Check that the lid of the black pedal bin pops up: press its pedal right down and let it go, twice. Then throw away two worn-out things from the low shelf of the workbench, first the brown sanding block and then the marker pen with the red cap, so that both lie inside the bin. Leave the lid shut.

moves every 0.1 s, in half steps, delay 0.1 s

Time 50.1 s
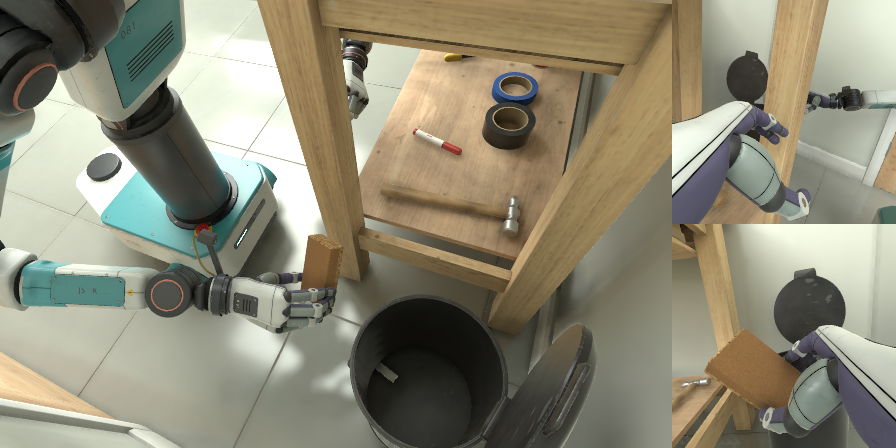C557 R476648315571560537567461437056t515511623i520582623m504582623r487582619l472577607e345609316 L478646412437557448458532585070t515495622i524410622m506410623r491469578l482468570e442598507

R586494443467516510500t502540486i500475496r500495500e583522430 L540512517508522473500
R586498443467516510500e589522442 L545514517509524472500
R586502443469516511500t502539487i500476497m501487497 L548516517508524473500
R583516443469512516500t501537488 L552516518505524474500
R581534446474508523500t501536489i499478498m500488498r500495500 L554518519505524474500
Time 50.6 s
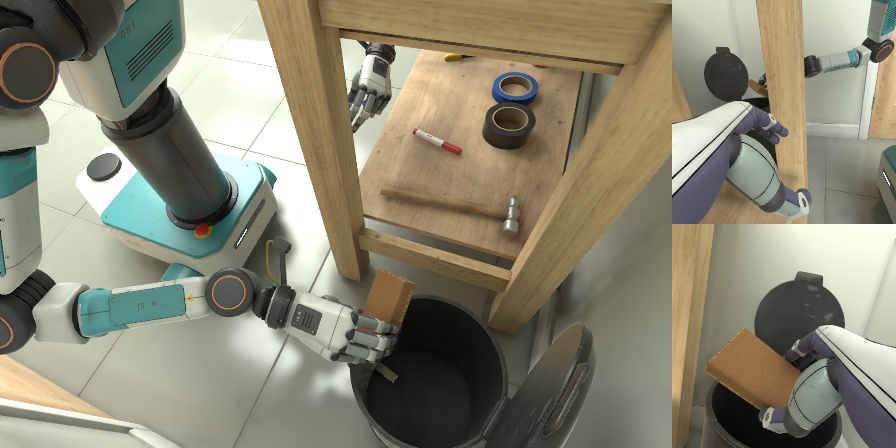C557 R500649298568573506562448442056t515511623i521582623m505582623r487582620l472577607e369616301 L491651417445576466486532594070t515495622i524410622m506410623r491469578l482468570e457598505

R572550450479504527500t501534490 L558520520505526474500
R559566457485498532500 L560522521505526474500
R543572468491496534500t501535489 L562522521504526475500
R530568475496496530500t501537488i500476497m501487497e566486471 L564522522504526475500
R521558483499494524500t501539487i500475497m501486497 L565524524504526475500
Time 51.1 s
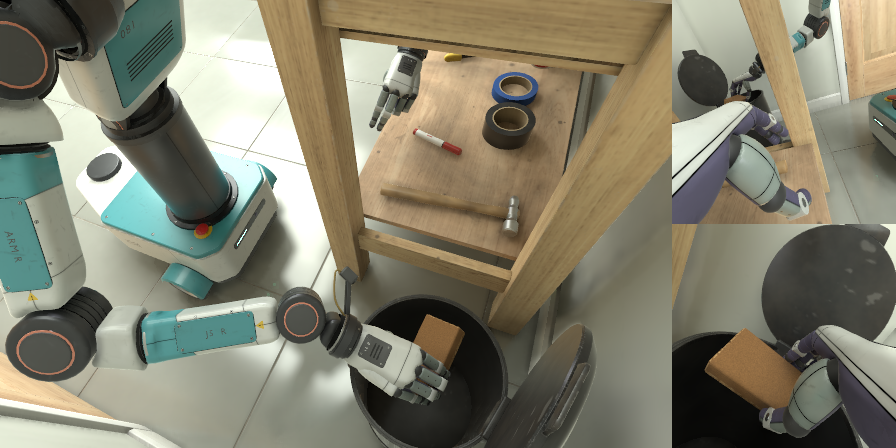C557 R516666286545589493575458449056t515511623i520583623m504582623r487582620l472577607e394617292 L508657423458589481517528595070t515495622i524410622m506410623r491469578l482468570e470601498

R514544486500496520500t501540486i500474496 L565524524504528475500
R508526493500498513500 L562524521503528474500
L558528520503526474500
R500500500t502539487i499476497 L552530518505526474500
Rt501537488 L548532517505524474500
